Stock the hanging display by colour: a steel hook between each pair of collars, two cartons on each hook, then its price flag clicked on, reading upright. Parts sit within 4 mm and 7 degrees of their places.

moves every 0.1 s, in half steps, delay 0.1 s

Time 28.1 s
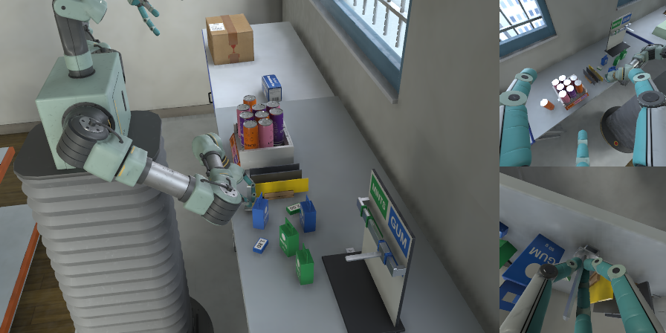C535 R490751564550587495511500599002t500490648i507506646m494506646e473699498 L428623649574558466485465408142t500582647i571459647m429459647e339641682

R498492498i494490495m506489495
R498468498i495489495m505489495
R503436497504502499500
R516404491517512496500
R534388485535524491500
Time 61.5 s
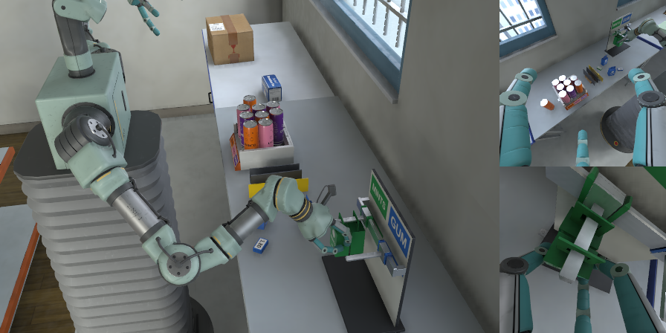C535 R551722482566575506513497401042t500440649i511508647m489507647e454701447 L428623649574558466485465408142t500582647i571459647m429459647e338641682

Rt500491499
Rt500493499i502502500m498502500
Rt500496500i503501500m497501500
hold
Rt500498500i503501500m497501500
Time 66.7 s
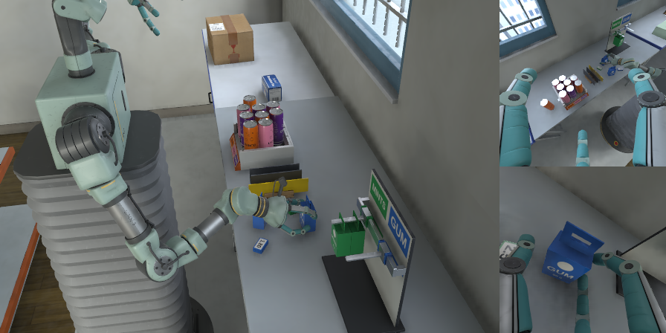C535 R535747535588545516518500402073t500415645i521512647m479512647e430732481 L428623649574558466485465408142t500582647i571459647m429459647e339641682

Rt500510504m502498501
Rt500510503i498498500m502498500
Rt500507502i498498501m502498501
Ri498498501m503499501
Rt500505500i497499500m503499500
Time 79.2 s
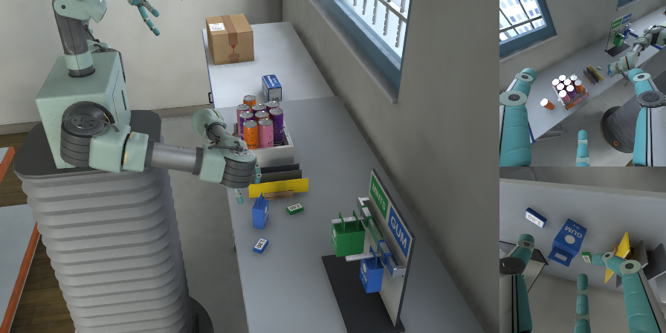C535 R492731558548586484532500595074t500415645i521512647m479512647e485675500 L428623649574558466485465408142t500582647i571459647m429459647e339641682

hold
hold
R514528491
R531558482500498502500
R538574476
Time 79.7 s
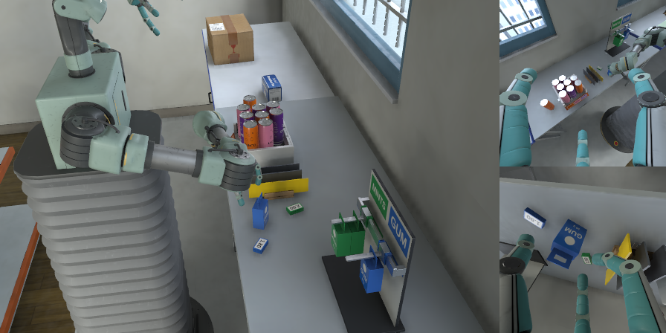C535 R493734558548586484531500595074t500415645i521512647m479512647e483680498 L427623649574557466485465408142t500582647i571459647m429459647e339641682

R533562481
R523544487
R514530491
R508518494
R504510493
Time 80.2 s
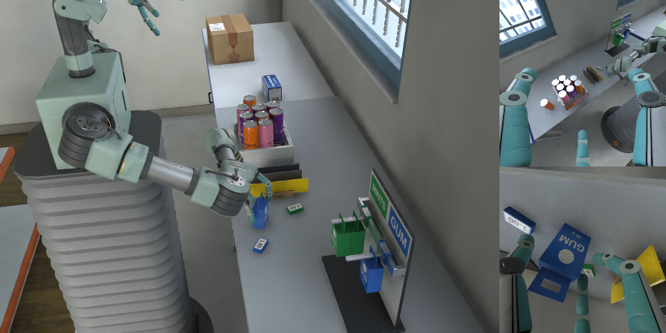C535 R500746554547587484531501595074t500415645i521512647m479512647e479690494 L428623649574558466485465408142t500582647i571459647m429459647e339641682

hold
hold
hold
hold
hold
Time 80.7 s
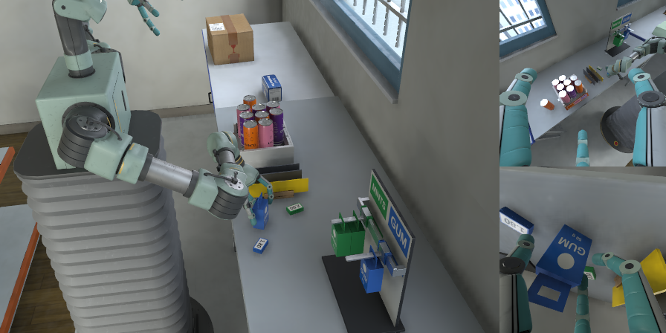C535 R500747554547587484531501595074t500415645i521512647m479512647e478691493 L428623649574558466485465408142t500582647i571459647m429459647e339641682

Rt500501500i498498501m503499501
Rt500510504
Ri497499501
Rt500509503i497499500m502498500
Rt500505501i497499500m502498500
Rt500503500m502498500
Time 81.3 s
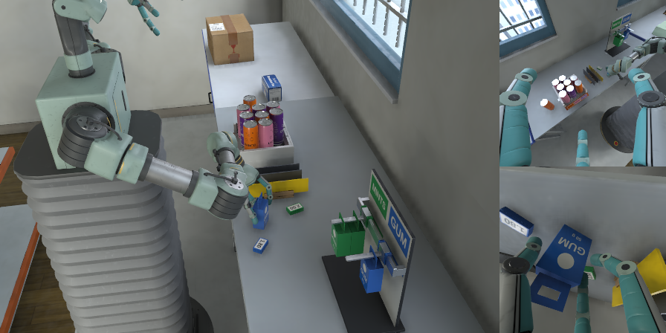C535 R500747554547587484531501595060t500426649i518510648m482510648e478690493 L428623649574558466485465408142t500582647i571459647m429459647e339641682

Rt500504500i498498500m503499500
Rt500504500i498498500m503499500
Rt500505501i497498500m503499500
Rt500506501m503498500
Ri497498500m503498500
Rt500504500i496498499m504498499
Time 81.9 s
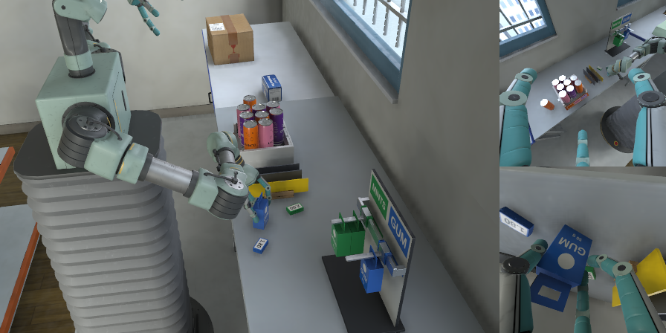C535 R500747554547587484531501595049t500434650i514508648m487508648e478690493 L428623649574558466485465408142t500582647i571459647m429459647e339641682

Rt500503500i496498499m503498499
Ri495498498
Rt500503499i496497498
Ri496497498
Rt500503499i497496498
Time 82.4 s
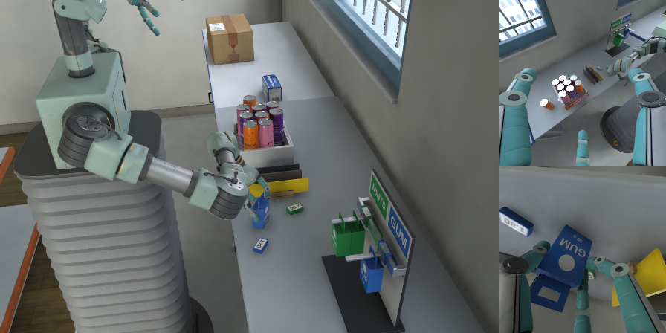C535 R500747554547587484531501595043t500437649i510507647m489506647e478691493 L428623649574558466485465408142t500582647i571459647m429459647e339641682

Rt500507500i497495499
R498494498t500511501i498494499
R499470496
R502440492500498502500
R516408473496492507500t500508500i500498499m501498499e526438475
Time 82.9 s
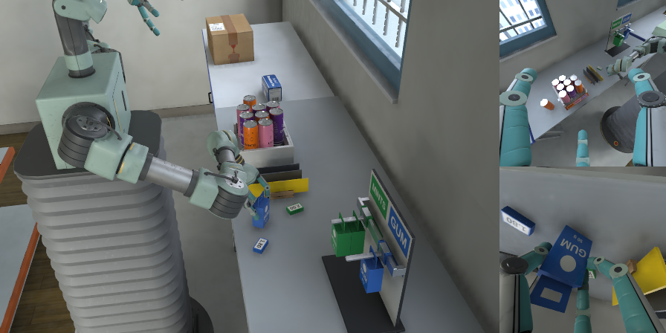C535 R501743553547587484530501595041t500440649i511508648m490507647e480688493 L428623649574558466485465408142t500582647i571459647m429459647e339641682

R532394450492484517500t500509500m501496499e528424451
R546392424488476524500t500510500m501495499e521424427
R553400411488472526500t500511500i499497499m501494498
R555412400490472524500t500511500m502493498
R555422392491472521500t500512500m503493497
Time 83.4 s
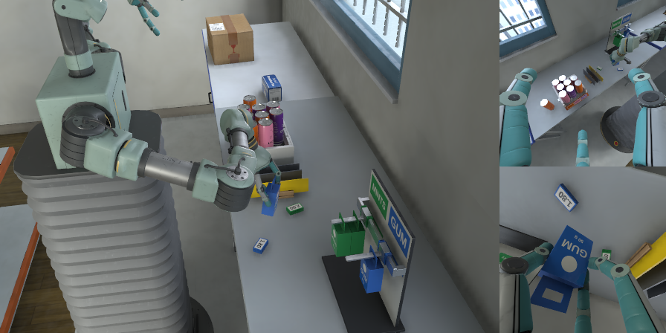C535 R510722538535592485513511599041t500442649i511510648m490508647e484672477 L428623649574558466485465408142t500582647i571459647m429459647e339641682

R553436383495474515500e477476401
R549448376498474510500e466492398
R546462369503476505500e454512397
R543472364504478501500e443522397
R540488361507480497500e434530401
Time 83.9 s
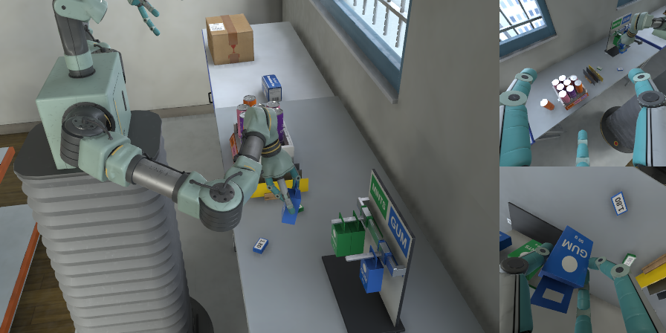C535 R522711511530595491493512599040t500443649i511510648m490508647e475670454 L428623649574557466485465408142t500582647i571459647m429459647e338641682

R538498359508482492500e427534406
R534512360511484486500
R530522359512486482500
R523532362513488478500
R523538364514490474500
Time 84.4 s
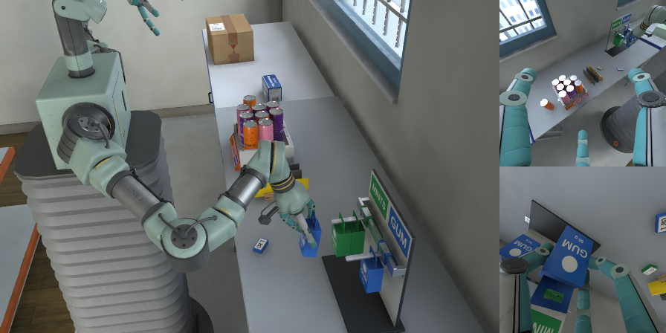C535 R530714480539592503482504598040t500443649i511510648m490508647e456677432 L428623649574557466485465408142t500582647i571459647m429459647e338641682

R527542379512492474500
R537538400512494476500
R547526439508496483500
R553514473
R539504499
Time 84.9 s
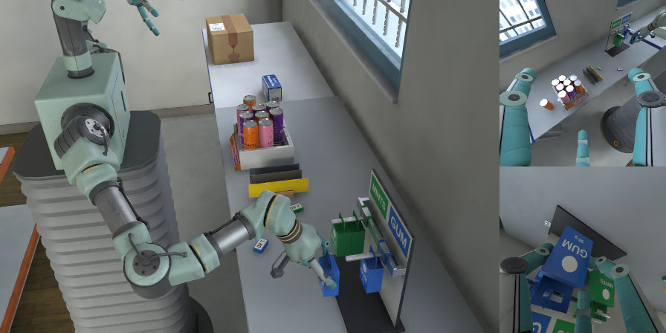C535 R539722460552584512478499597040t500443649i511510648m490508647e445682425 L427623648574558466485465408142t500582647i571459647m429459647e339641682

R521498505
hold
hold
hold
R506494501502502502500
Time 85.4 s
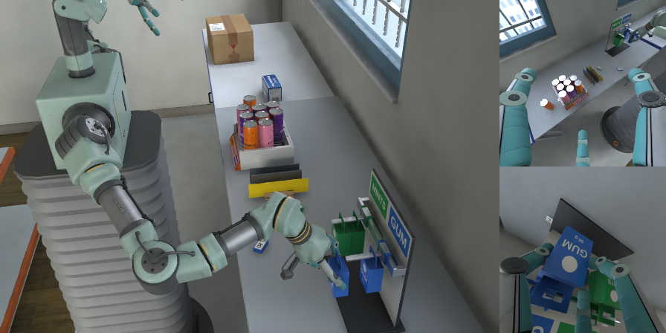C535 R542722461552584512478500597040t500443649i511510648m490508647e447682427 L427623649574558466485465408142t500582647i571459647m429459647e338641682

R518494504503502505500
R529492507
R532496505502502502500
R534494504
R534496504
